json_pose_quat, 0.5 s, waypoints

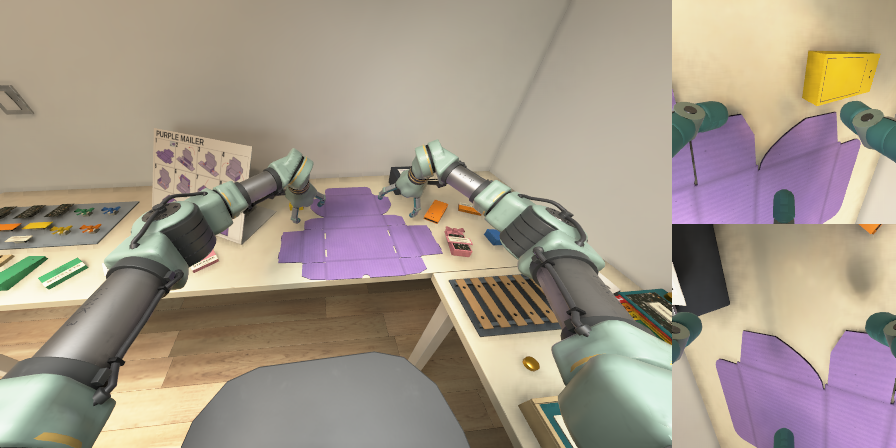R 742 -320 71, 53 -2 -85, -66 61 -43, 125, tips 0 -71 147, 61 35 147, -61 35 147. L 743 20 64, 53 -2 -85, 72 54 44, 89, tips 0 53 147, 45 -26 147, -45 -26 147. Base. Head -7 40. Camera 112 -12 514, 76 -9 -65, -12 -99 0
{"right": {"position": [0.742, -0.320, 0.071], "rotation": [0.243, -0.422, 0.863, -0.132], "gripper": 0.125, "thumb": [0.000, -0.071, 0.147], "index": [0.061, 0.035, 0.147], "middle": [-0.061, 0.035, 0.147]}, "left": {"position": [0.743, 0.020, 0.064], "rotation": [0.248, 0.464, 0.842, 0.122], "gripper": 0.089, "thumb": [0.000, 0.053, 0.147], "index": [0.045, -0.026, 0.147], "middle": [-0.045, -0.026, 0.147]}, "base": [0.000, 0.000, 0.000], "head": [-0.122, 0.700]}

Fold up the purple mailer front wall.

{"right": {"position": [0.742, -0.319, 0.056], "gripper": 0.126, "index": [0.061, 0.036, 0.147], "middle": [-0.061, 0.036, 0.147]}, "left": {"position": [0.743, 0.020, 0.048], "rotation": [0.247, 0.464, 0.842, 0.122], "index": [0.046, -0.026, 0.147], "middle": [-0.046, -0.026, 0.147]}}
